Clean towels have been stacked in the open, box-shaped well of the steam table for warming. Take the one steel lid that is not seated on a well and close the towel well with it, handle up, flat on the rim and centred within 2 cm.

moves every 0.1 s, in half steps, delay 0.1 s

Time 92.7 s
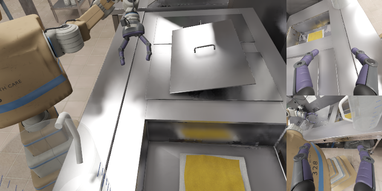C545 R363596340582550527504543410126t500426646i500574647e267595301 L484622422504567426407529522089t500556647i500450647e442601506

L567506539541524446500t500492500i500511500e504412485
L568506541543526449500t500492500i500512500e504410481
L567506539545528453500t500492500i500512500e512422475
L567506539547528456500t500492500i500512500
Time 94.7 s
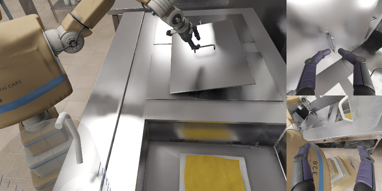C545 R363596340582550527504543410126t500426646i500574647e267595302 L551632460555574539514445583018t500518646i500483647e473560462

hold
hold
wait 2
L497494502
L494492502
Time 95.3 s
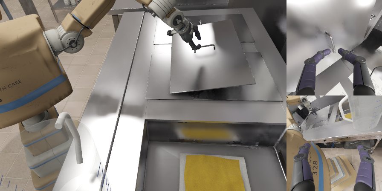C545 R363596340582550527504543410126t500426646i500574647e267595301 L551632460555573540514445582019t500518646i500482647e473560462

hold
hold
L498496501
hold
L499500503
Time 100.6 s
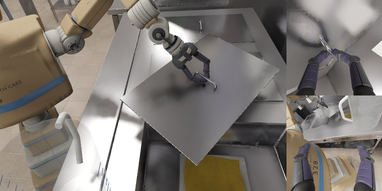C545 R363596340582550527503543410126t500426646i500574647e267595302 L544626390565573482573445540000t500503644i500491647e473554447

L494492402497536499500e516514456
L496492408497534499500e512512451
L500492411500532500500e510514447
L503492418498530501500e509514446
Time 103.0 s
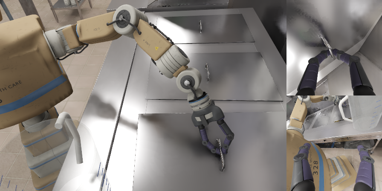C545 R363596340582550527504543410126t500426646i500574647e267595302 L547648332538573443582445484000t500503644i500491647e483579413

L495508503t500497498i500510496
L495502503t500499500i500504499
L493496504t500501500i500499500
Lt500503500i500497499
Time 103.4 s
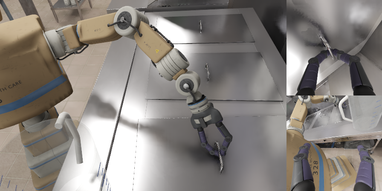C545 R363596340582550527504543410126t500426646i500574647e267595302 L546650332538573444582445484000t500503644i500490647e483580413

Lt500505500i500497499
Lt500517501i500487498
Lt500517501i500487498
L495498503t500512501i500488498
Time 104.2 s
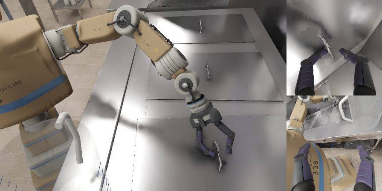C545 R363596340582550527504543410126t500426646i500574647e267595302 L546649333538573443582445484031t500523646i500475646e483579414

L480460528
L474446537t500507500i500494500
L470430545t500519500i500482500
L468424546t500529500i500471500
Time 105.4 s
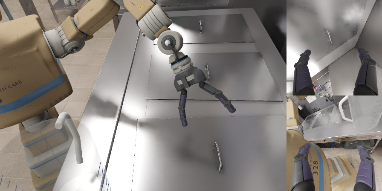C545 R363596340582550527504543410126t500426646i500574647e267595301 L535624348538573444582445484126t500574646i500426647e479561435

hold
hold
hold
hold
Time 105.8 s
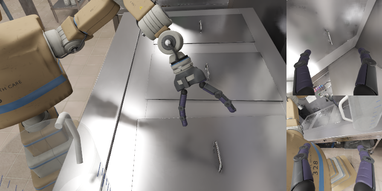C545 R363596340582550527504543410126t500426646i500574647e267595301 L535624348538573444582445484126t500575646i500426647e479561435

hold
hold
hold
hold
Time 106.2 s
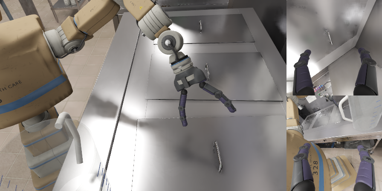C545 R363596340582550527504543410126t500426646i500574647e267595301 L535624348538573444582445484126t500575646i500426647e479561435

done
